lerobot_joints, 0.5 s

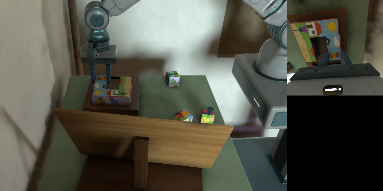R joints 0 50 5 75 -5 56 -79, 682 32 58, 0 0 -100, 100 -9 0, 39. Torso joints 399. Camera 614 897 612, -7 -81 -58, -100 7 3
{"j1.pos": -0.1, "j2.pos": 49.6, "j3.pos": 4.9, "j4.pos": 74.8, "j5.pos": -4.6, "j6.pos": 56.0, "j7.pos": -79.1, "grip.pos": 35, "t1.pos": 399.2}

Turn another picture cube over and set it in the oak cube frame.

{"j1.pos": -0.2, "j2.pos": 48.9, "j3.pos": 5.0, "j4.pos": 74.6, "j5.pos": -4.5, "j6.pos": 56.8, "j7.pos": -79.0, "grip.pos": 56, "t1.pos": 399.2}
